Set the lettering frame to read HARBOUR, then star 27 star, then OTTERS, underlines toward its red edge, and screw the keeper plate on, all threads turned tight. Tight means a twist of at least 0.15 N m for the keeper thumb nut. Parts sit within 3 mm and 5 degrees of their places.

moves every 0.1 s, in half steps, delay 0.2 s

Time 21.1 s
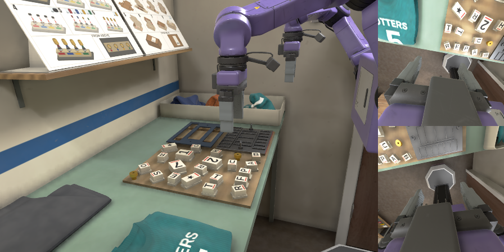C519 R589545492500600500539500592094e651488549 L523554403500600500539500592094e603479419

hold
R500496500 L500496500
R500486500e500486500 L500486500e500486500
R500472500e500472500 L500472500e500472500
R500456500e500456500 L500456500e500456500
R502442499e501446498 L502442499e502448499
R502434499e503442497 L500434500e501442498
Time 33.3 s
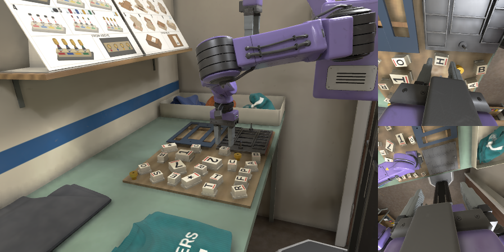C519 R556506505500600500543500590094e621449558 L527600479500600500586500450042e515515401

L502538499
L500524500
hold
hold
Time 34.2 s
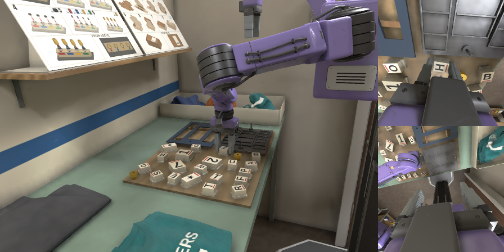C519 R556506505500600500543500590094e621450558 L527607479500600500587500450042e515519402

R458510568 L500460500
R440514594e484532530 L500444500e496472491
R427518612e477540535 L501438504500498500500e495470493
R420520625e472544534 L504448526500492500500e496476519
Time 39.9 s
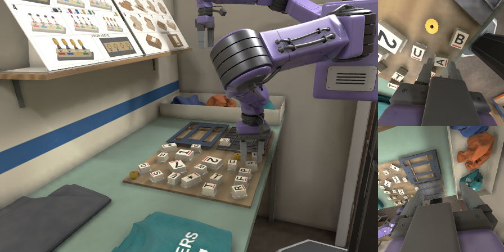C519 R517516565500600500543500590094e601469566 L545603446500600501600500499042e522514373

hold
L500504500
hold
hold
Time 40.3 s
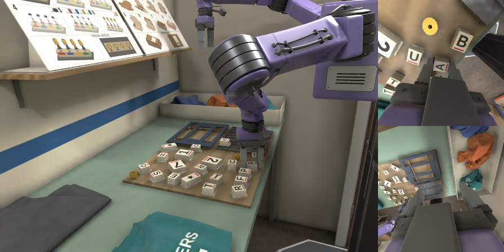C519 R517516565500600500543500590094e601469566 L545607446500600501600500499042e522515374

L500500500498500501482
hold
hold
hold
L500496500
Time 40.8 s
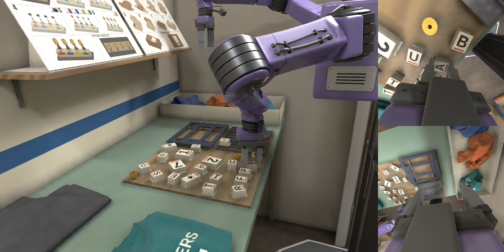C519 R517516565500600500543500590094e601469566 L545607446499600500600501499033e521515375

L500480500
L500462500e505488485
L500444500
L501438502
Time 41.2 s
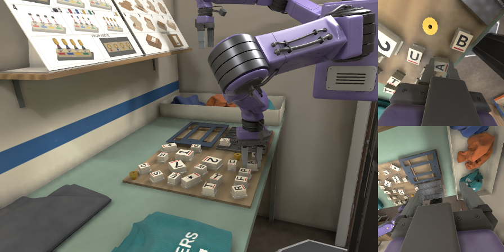C519 R517516565500600500543500590094e601469566 L545605446499600500600501499033e522514374

L498446511499502498500
L494458528499506498500
L486472559499512498500
L477482590500518500500e465492586
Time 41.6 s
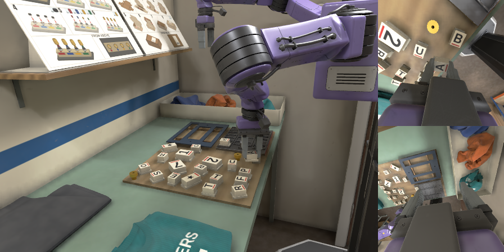C519 R517516565500600500543500590094e601469566 L545596448500600500600500498033e522510373

L467488626500526500500e461500622
R501500502 L462494652502532499500e467506643
L460496670502534499500e477512651
L460498674504536500500e491516654
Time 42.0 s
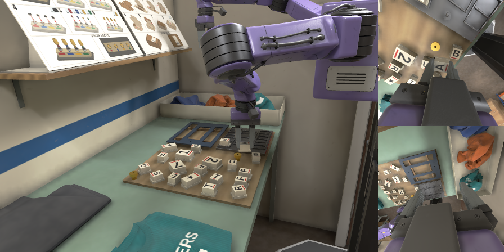C519 R517516565500600500543500590094e601469566 L540594464500600499599500485033e516510390

L464502662504532500500e502520639
L467504641504528500500e510524616
L475510606503522501500
L483512573503516501500
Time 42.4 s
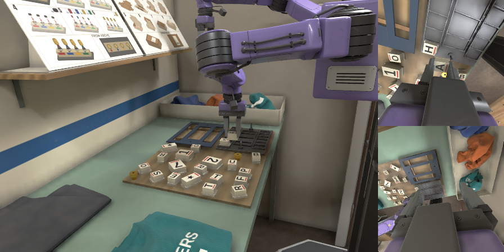C519 R517516565500600500543500590094e601469566 L534594490500600500595499468033e515512413

L491510542
hold
hold
L498502501
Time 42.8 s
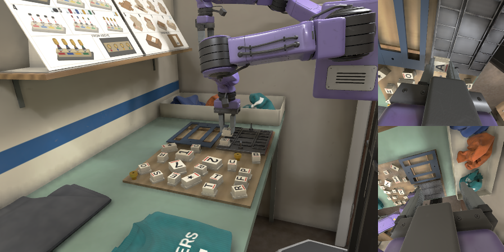C519 R517516565500600500543500590094e601469566 L532596499500600500592500462033e517515421

hold
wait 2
L500516500
L500532500499502498500
L502540499
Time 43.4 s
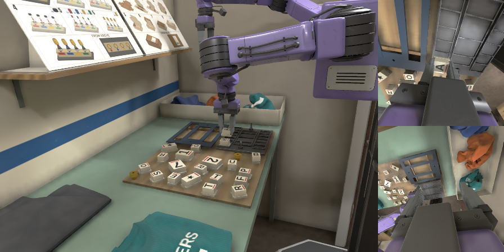C519 R517516565500600500543500590094e601469566 L532596500500600501592500461033e517515421

L502538499
L500532500e504524500
L500524500
hold
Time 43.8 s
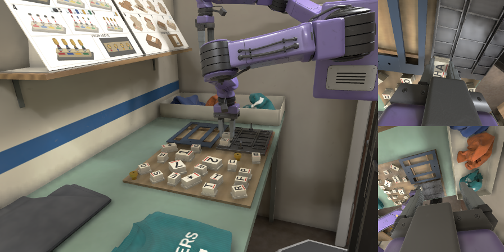C519 R517516565500600500543500590094e601469566 L532602500501600500592499461033e517518422

L500506500
L500502500
hold
hold
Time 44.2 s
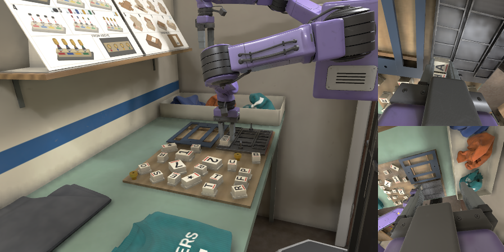C519 R517516565500600500543500590094e601469566 L532604500501600500592500461033e518520422

L500502500500500500510
L500502500500500500509
hold
hold
L500486500
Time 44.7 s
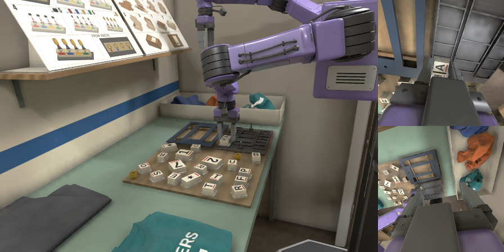C519 R517516565500600500543500590094e601469566 L532605500501600500592500461042e518520422

L500464500
L494452496500494500500
L482458492500488500500
L460472481498470501500e492482473
L430482469500450500500
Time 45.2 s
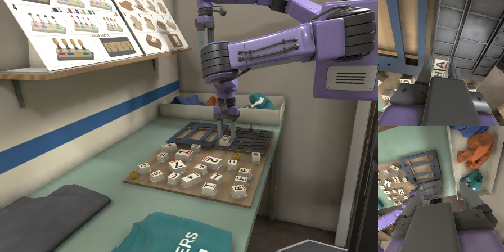C519 R517516565500600500543500590094e601469566 L531600500501600501592500462042e517516421

L398490453500426500500
L367494440500406500500e490484440
L349498430500392500500e491486439
L340498424500384500500e494492446
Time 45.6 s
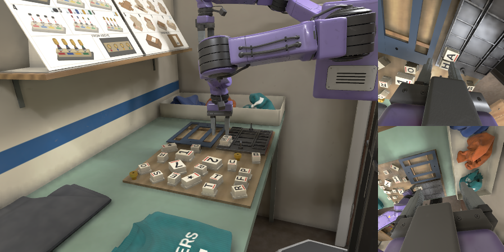C519 R517516565500600500543500590094e601469566 L520597495500600501599500490042e515513414

L336498424500382500500e497492454
L333498423498380501500e499494470
L343502426498386501500e499498487
L358506433498398501500e501504497
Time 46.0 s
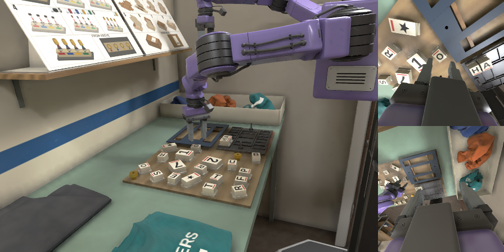C519 R517516565500600500543500590094e601469566 L495596483500600501587499550042e514512406

L385514446501418502500
L417522461501440502500
L448520475501462502500
L474514489
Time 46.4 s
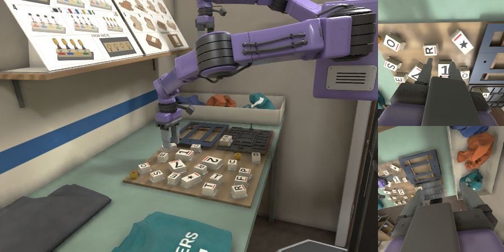C519 R517516565500600500543500590094e601469566 L473598473501600500548500588042e515513407

L490508495
hold
hold
hold
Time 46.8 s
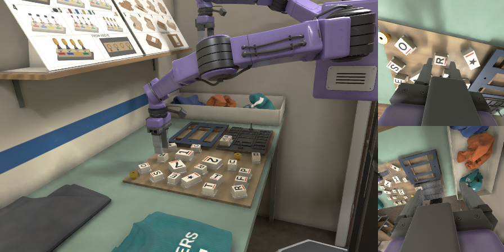C519 R517516565500600500543500590094e601469566 L468600471500600500537500593042e515514408

L500518500
L502534499
L502542499
L500536500
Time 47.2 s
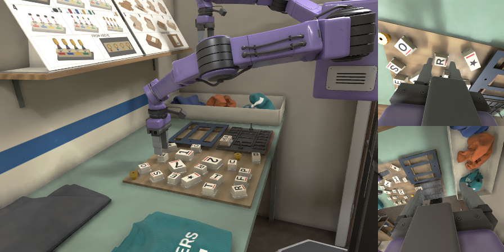C519 R517516565500600500543500590094e601469566 L468602471500600500537500593042e515515408

L500524500
hold
L500504500
hold
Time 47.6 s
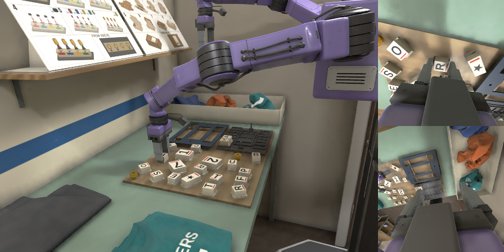C519 R517516565500600500543500590094e601469566 L468607471500600500537500593042e515518410

hold
L500500500500500500482
hold
hold
hold
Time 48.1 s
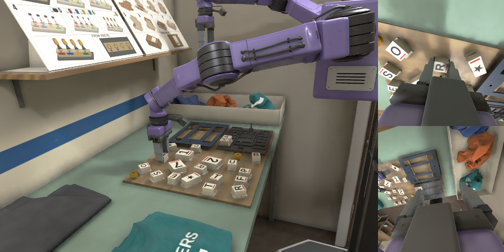C519 R517516565500600500543500590094e601469566 L468607471500600500537500593033e515518410

L500490500
L500470500e496490491
L500452500e494482485
L500438500
L507440502500504500500
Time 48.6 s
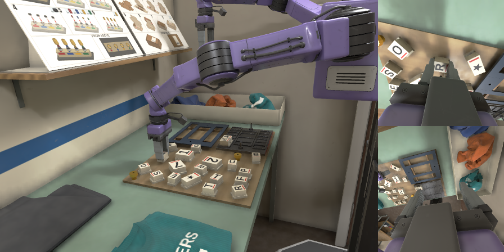C519 R517516565500600500543500590094e601469566 L468604471500600500537500593033e515516409

L516450507500510500500
L538464520499524498500
L560476533499540498500
L589486547497560499500e500490500
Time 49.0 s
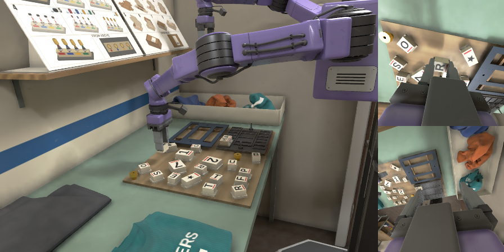C519 R517516565500600500543500590094e601469566 L470595472500600500542500591033e514512406

L614492561500578500500e499496509
L633496573500590500500e501502515
L641498576500596500500e502506527
L644498579500598500500e502508540
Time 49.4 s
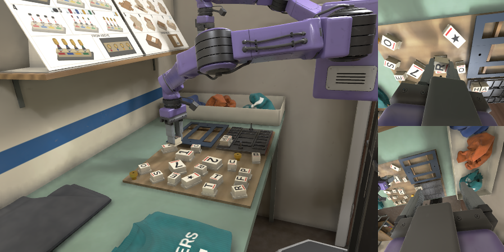C519 R517516565500600500543500590094e601469566 L486594480500600500572500569033e514510407

L644498579500598500500e505510552
L646500579499598498500e508510559
L646500579499598498500e512514570
L638502573499594498500e515516573
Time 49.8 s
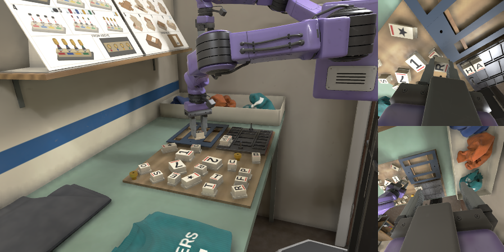C519 R517516565500600500543500590094e601469566 L509594493499600500598501522033e515512414

L624504566502584499500e517518566
L600508554502568499500
L573512538502550499500
L546512525500532500500
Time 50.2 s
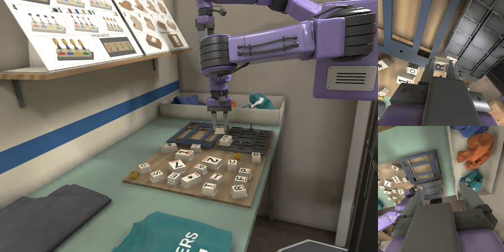C519 R517516565500600500543500590094e601469566 L529594504500600500597500475033e517514425

hold
hold
hold
hold
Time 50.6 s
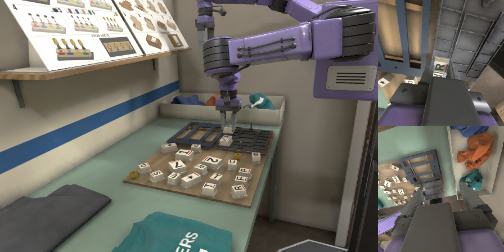C519 R517516565500600500543500590094e601469566 L535596507500600500592500461033e519516429

L502516499
L502532499
L502542499500498500500e506526504
L500540500e506528498
L499532498e504524500
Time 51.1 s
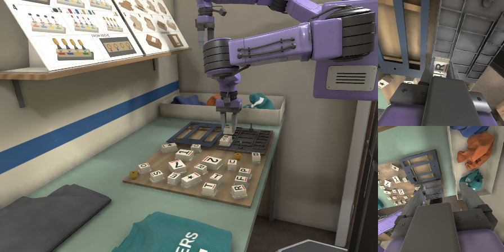C519 R517516565500600500543500590094e601469566 L535599507500600500592500461033e519518429

L500524500
L500514500
hold
hold
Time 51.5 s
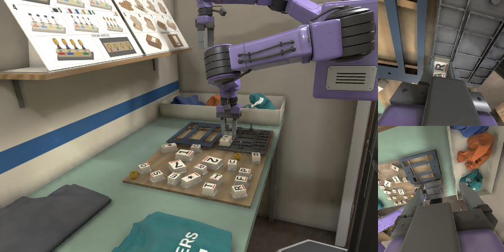C519 R517516565500600500543500590094e601469566 L535604507500600500592500462033e520521430

hold
L500500500500500500510
L500500500500500500509
hold
hold
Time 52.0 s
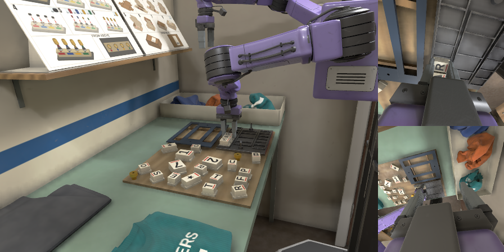C519 R517516565500600500543500590094e601469566 L535604507500600500593500462043e520521430

L500488500
L499466498
L502454493500504500500
L507458484500514500500
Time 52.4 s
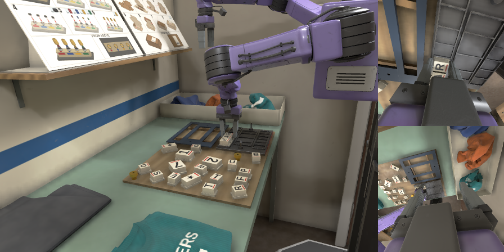C519 R517516565500600500543500590094e601469566 L535603507500600500593500462042e520520429

L516472464500532500500e487488466
L525482437500554500500e483494444
L535490407500576500500e480498420
L546496379499598498500e481500400
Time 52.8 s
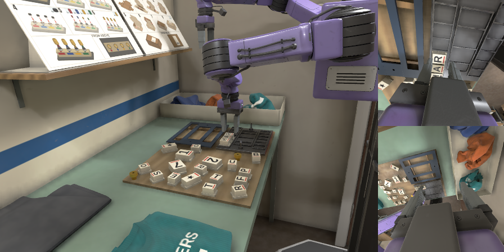C519 R517516566500600500543500590094e601469566 L537597503500600500586500449042e518517425

L554498361499614498500e486504385
L558500351498624501500e493504381
L557502358500622500500e500504384
L553508370500610500500e508508392
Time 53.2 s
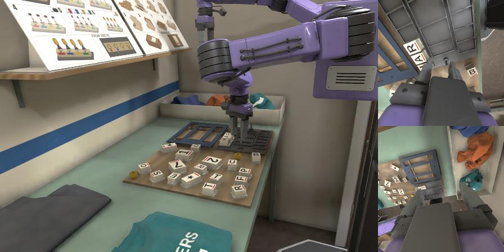C519 R517516565500600500543500590094e601469566 L544597483500600500545500411042e515517408

L543514395497590499500e510514410
L533522423497566499500e510514438
L520522452498542501500
hold
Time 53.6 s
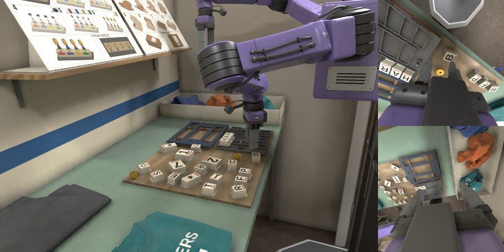C519 R517516565500600500543500590094e601469566 L551598465500600500494500400042e516518392

L505508490
L503502497
hold
hold
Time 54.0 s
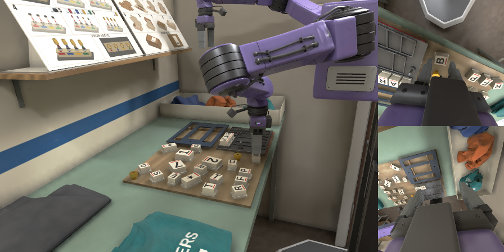C519 R517516565500600500543500590094e601469566 L552600462500600500484500401042e517519390

hold
L500518500
L500536500
L500542500
L500536500
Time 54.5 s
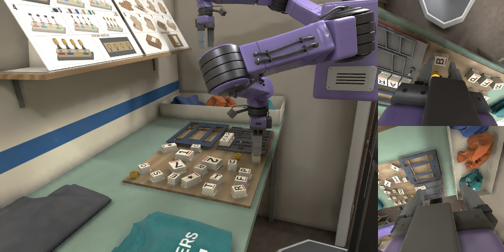C519 R517516565500600500543500590094e601469566 L553602462500600500484500401042e517520391

L500524500
hold
hold
hold
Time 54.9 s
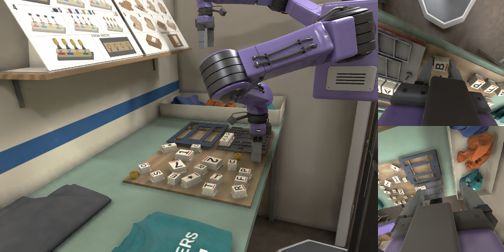C519 R517516565500600500543500590094e601469566 L553607462500600500484500401042e517522392

hold
L500500500500500500482
hold
hold
hold
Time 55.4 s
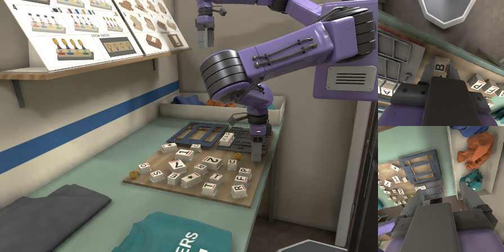C519 R517516565500600500543500590094e601469566 L553607462500600500484500401033e517522392

L500496500
L500480500e500496489
L500460500
L500444500
L499438503500498500500
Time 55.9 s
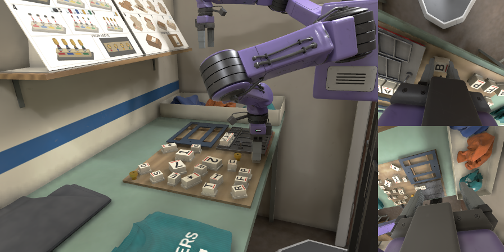C519 R517516565500600500543500590094e601469566 L553605462500600500484500401033e517522391

L498446511499492498500
L494458528499480498500
L484472558500458500500e489484549
L474482589500436500500e490492579
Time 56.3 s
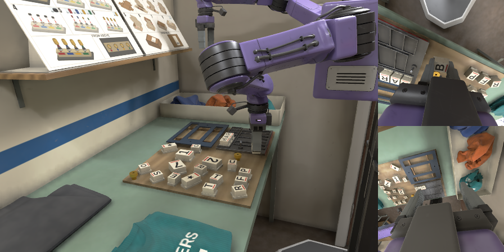C519 R517516565500600500543500590094e601469566 L552596463500600500488500401033e516516391

L467490624500412500500e493498610
L460494651500394500500e500494633
L455496667500382500500e510496642
L455498672501378502500e522496646
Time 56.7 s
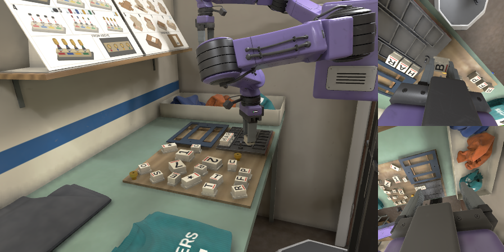C519 R517516565500600500543500590094e601469566 L547594480500600499530499405033e515515407

L459500660503386501500e530498634
L463504638503400501500e535504613
L472508605503424501500e532510582
L481512572503446501500
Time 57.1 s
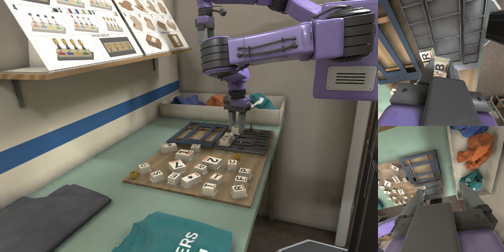C519 R517516566500600500543500590094e601469566 L540594505500600498580499440033e519515429

L488510541
L495506519503484501500
hold
hold
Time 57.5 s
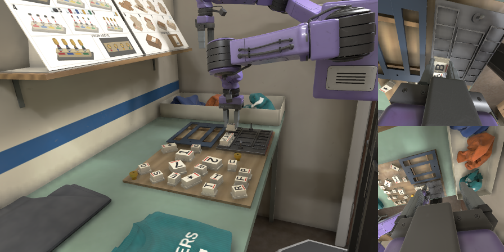C519 R517516565500600500543500590094e601469566 L538596514500600499592499460033e522516436

hold
hold
L499518498
L499532498
L499542498
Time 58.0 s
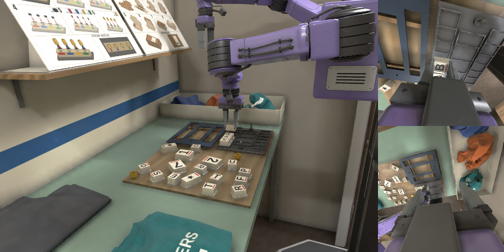C519 R517516565500600500543500590094e601469566 L538596515500600500592500462033e522517436

L500538500
L500532500
L502524499
L500514500
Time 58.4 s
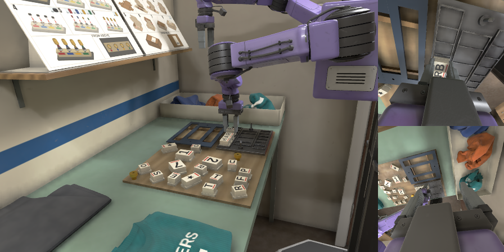C519 R517516565500600500543500590094e601469566 L538603515500600500592500462033e523519437

L500508500
hold
hold
L500502500500500500510
L500502500500500500509
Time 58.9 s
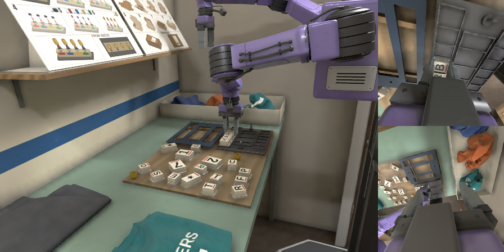C519 R517516565500600500543500590094e601469566 L538604515500600500592500462033e524520437

hold
hold
L502496499
L502476499e496494495
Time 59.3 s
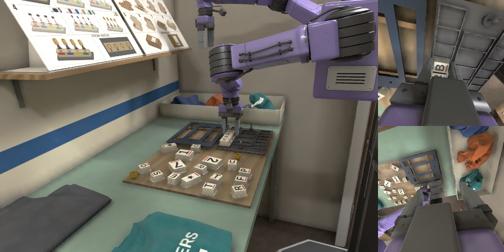C519 R517516565500600500543500590094e601469566 L538605515500600500592500462042e524520437

L499456498e492484490
L491452493
L477462485500498500500
L458478469500496500500
